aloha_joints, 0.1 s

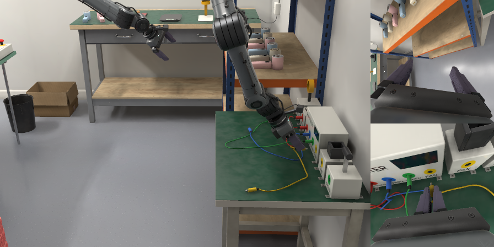R joints -29 45 -27 79 21 -27 -102, 244 -531 57, 48 -39 -79, -64 -77 0, 11. L joints -58 40 -24 130 35 -24 129, 212 269 257, 71 0 -71, -66 -35 -66, 94. Torso joints 708. Base. Camera -935 -1464 833, 53 74 -42, 81 -59 -2
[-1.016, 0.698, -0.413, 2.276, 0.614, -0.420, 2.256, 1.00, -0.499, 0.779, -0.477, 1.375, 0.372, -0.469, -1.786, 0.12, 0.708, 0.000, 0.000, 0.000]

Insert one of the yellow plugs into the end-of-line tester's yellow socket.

[-1.016, 0.698, -0.413, 2.276, 0.613, -0.420, 2.256, 1.00, -0.493, 0.780, -0.475, 1.370, 0.364, -0.468, -1.783, 0.00, 0.708, 0.000, 0.000, 0.000]
